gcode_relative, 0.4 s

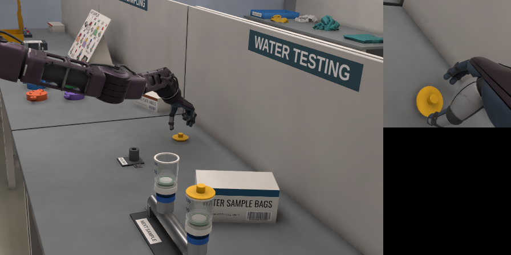R 691 -136 54, 0 0 -100, 100 -2 0, 61, tips 13 3 104, 20 76 105, 5 76 105, -9 33 56, -18 33 50. Base. Camera -270 -1314 607, 61 71 -35, 77 -64 5

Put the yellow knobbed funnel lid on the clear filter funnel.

G91 G1 X-0.6 Y0.5 Z-14.9 A0.0 B0.0 C0.0 S45.7
M100 (thumb) 0.1 5.1 0.0
M100 (index) 0.0 -5.5 0.0
M100 (middle) 0.0 -5.4 0.0
